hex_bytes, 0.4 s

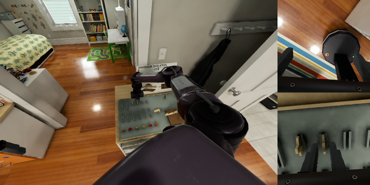R -13 718 534, 0 100 1, 98 0 18, 20. L -446 367 23, 0 100 0, 77 0 64, 110. Base. Head -40 48. Camera 1587, 0 75 67, 100 0 0

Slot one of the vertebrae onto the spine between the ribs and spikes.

8037FF7FC8037FD800FA0800800800800800800000800800800800800
